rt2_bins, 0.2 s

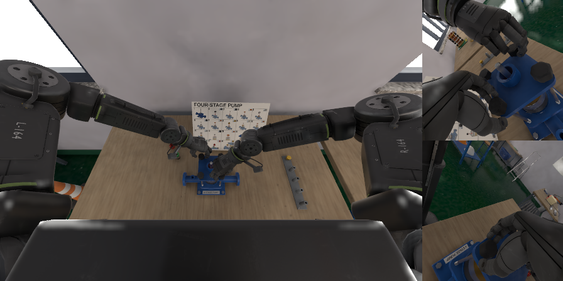R 314 -43 1029, 0 0 -100, -38 93 0, 33, tips 12 16 104, 20 62 105, 5 63 105, -8 33 53, -18 33 48. L 403 46 1029, 0 1 -100, -4 100 1, 33, tips 14 -17 104, 20 -63 105, 5 -62 105, -8 -33 53, -18 -33 47. Base. Head 0 57. Camera 125 0 1589, 54 0 -84, 0 -100 0

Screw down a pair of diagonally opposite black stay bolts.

0 127 127 128 128 128 150 149 128 128 128 128 128 128 128 128 128 128 128 129 129 128 128 127 127 128 128 129 152 151 128 128 128 128 128 128 128 128 128 127 128 129 128 128 129 128 128 128 128 128
